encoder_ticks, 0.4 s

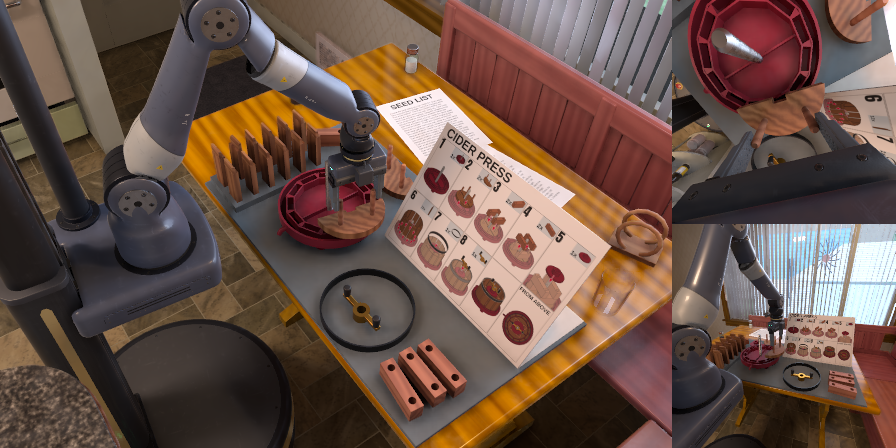R joints 13 36 95 0 48 -97, 474 -95 912, 1 0 -100, 99 -11 1, 87. Torso joints 513. Base. Camera -15 -916 1862, 32 60 -73, 88 -48 0
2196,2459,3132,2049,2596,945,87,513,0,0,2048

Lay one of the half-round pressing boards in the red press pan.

2097,2453,3168,2053,2568,916,78,513,0,0,2048
